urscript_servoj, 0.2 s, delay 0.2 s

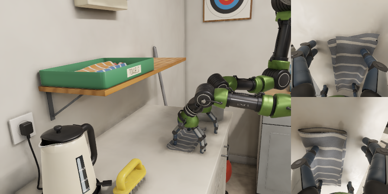R joints -47 1 98 -25 -69 -138, 414 70 18, -2 0 -100, -99 -13 2, 110, tips 0 -63 146, 12 64 147, -12 64 147. L joints 10 -15 114 13 -61 158, 427 259 18, -1 1 -100, 99 -16 -1, 112, tips 0 64 146, 12 -65 146, -12 -64 146. Torso joints 760. Base. Camera 162 1137 482, 44 -86 -26, -89 -45 -5
servoj([-0.8129, 0.0177, 1.7069, -0.4421, -1.1986, -2.4077]) # right
rq_move(32) # right
set_thumb([0.000, -0.063, 0.146]) # right
set_index([0.012, 0.064, 0.147]) # right
set_middle([-0.012, 0.064, 0.147]) # right
servoj([0.1713, -0.2670, 1.9822, 0.2352, -1.0630, 2.7628]) # left
rq_move(29) # left
set_thumb([0.000, 0.064, 0.146]) # left
set_index([0.012, -0.065, 0.146]) # left
set_middle([-0.012, -0.064, 0.146]) # left
set_torso([0.760])
set_base([0.000, 0.000, 0.0000])

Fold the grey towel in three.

servoj([-0.8269, 0.0024, 1.7204, -0.4489, -1.2039, -2.3939]) # right
rq_move(35) # right
set_thumb([0.000, -0.061, 0.147]) # right
set_middle([-0.012, 0.065, 0.146]) # right
servoj([0.1804, -0.2851, 1.9903, 0.2423, -1.0617, 2.7524]) # left
rq_move(38) # left
set_thumb([0.000, 0.060, 0.147]) # left
set_index([0.012, -0.064, 0.146]) # left
set_middle([-0.012, -0.064, 0.147]) # left
set_base([0.000, 0.000, -0.0004])
